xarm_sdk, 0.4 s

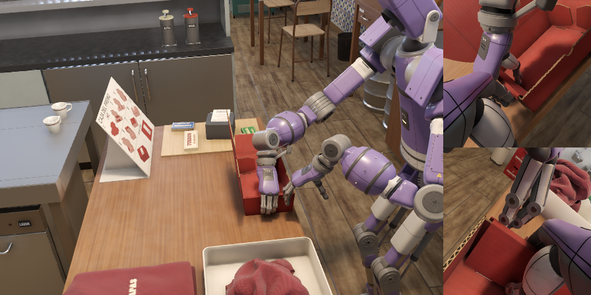R 515 96 843, 7 -3 -100, 6 100 -2, 19, tips 14 31 123, 21 65 125, 4 66 125, -12 71 121. L 404 137 898, -15 -1 -99, -94 30 14, 96, tips 15 12 123, 18 -106 124, 4 -106 125, -12 -107 122. Base. Camera 733 1216 1764, -5 -86 -52, -99 10 -6
right.set_servo_cartesian([514.9, 96.3, 842.7, -178.7, 4.0, 176.5])
right.set_gripper_position(172)
right.move_thumb(14.2, 30.6, 123.4)
right.move_index(20.6, 64.5, 124.5)
right.move_middle(3.9, 65.5, 124.9)
right.move_ring(-12.3, 70.9, 121.2)
left.set_servo_cartesian([403.8, 136.6, 898.4, 171.9, -3.4, -107.2])
left.set_gripper_position(850)
left.move_thumb(14.7, 12.0, 123.1)
left.move_index(18.0, -106.0, 123.9)
left.move_middle(4.0, -106.2, 125.3)
left.move_ring(-12.5, -107.0, 122.0)
base.move(0.0, 0.0, 0.0)

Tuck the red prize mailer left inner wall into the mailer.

right.set_servo_cartesian([515.2, 97.4, 841.6, -178.9, 3.9, 176.4])
right.set_gripper_position(0)
right.move_thumb(18.1, 57.8, 113.8)
right.move_index(20.1, 51.1, 121.1)
right.move_middle(4.0, 53.6, 121.5)
right.move_ring(-12.3, 67.0, 120.7)
left.set_servo_cartesian([402.5, 129.4, 897.2, 172.1, -3.9, -107.6])
left.move_thumb(14.9, 11.2, 123.2)
left.move_index(21.3, -105.8, 124.3)
left.move_middle(4.0, -106.3, 125.3)
